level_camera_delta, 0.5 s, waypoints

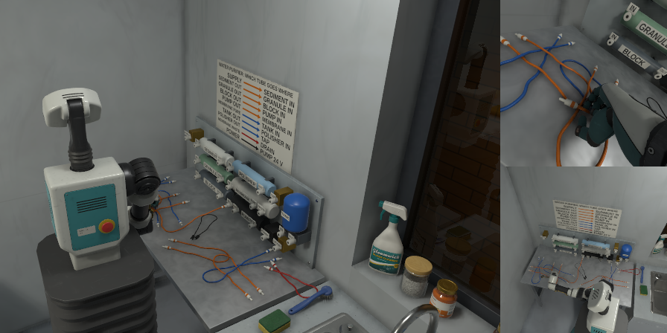R -439 1148 1853, -13 98 15, 72 -1 70, 4, tips 18 33 106, 18 62 108, 6 44 74, -10 40 66, -21 39 59. Base. Camera 1970, 2 44 90, 100 -5 0

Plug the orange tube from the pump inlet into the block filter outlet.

R499504499499500501497t500501498i501493498m500500500r500500499l501500500 B500500500
